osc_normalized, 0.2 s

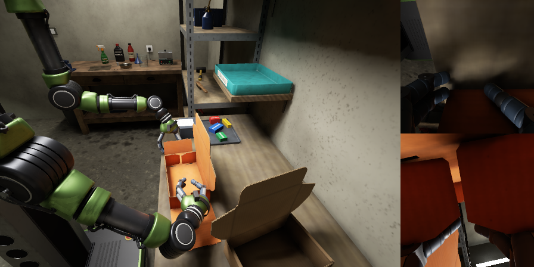R 520 -90 73, -6 98 -20, -99 -4 10, 16, tips 0 -17 146, 12 17 147, -12 16 147. L 458 187 23, -7 -38 -92, 99 -13 -2, 43, tips 0 30 145, 12 -30 147, -12 -30 147. Base. Camera 470 -558 599, 16 82 -55, 98 -18 1

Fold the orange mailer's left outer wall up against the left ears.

[0.001, 0.003, 0.000, 0.000, 0.000, 0.000, 0.74, 0.000, 0.000, 0.000, 0.000, 0.000, 0.000, 0.000, 0.000, 0.000, 0.000, -0.022, 0.080, -0.046, -0.041, -0.015, 0.31, 0.000, 0.000, 0.000, 0.000, 0.000, 0.000, 0.000, 0.000, 0.000, 0.000, 0.000, 0.000]
